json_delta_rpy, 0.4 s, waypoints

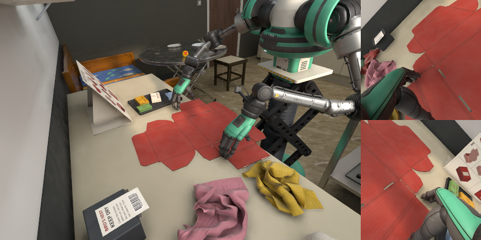R 491 -136 824, -16 -6 -99, 94 30 -17, 96, tips 15 -12 123, 21 102 125, 4 107 125, -13 107 122, -28 104 102. L 414 271 824, -17 -3 -99, -98 -12 17, 96, tips 15 12 123, 21 -106 124, 3 -107 125, -13 -106 122, -27 -101 104. Base. Camera 717 743 1298, -18 -82 -54, -96 26 -8

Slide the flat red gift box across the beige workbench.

{"right": {"position": {"x": -4.0, "y": -2.0, "z": -1.4}, "rotation": {"roll": -0.1, "pitch": 0.5, "yaw": 0.1}, "thumb": {"thumb_x": 0.7, "thumb_y": -0.4, "thumb_z": -0.5}, "index": {"index_x": 0.1, "index_y": 3.4, "index_z": -1.1}, "middle": {"middle_x": -0.7, "middle_y": -0.3, "middle_z": 0.2}, "ring": {"ring_x": 0.1, "ring_y": -0.5, "ring_z": 0.1}, "little": {"little_x": 0.1, "little_y": 0.3, "little_z": 0.1}}, "left": {"position": {"x": -32.4, "y": -20.1, "z": -1.2}, "rotation": {"roll": -0.1, "pitch": 0.4, "yaw": 7.0}, "thumb": {"thumb_x": 0.2, "thumb_y": -0.4, "thumb_z": -0.1}, "index": {"index_x": 0.0, "index_y": 0.3, "index_z": 0.3}, "middle": {"middle_x": 0.3, "middle_y": 0.8, "middle_z": 0.1}, "ring": {"ring_x": 0.0, "ring_y": -0.2, "ring_z": 0.0}, "little": {"little_x": -0.5, "little_y": -3.3, "little_z": -2.1}}}
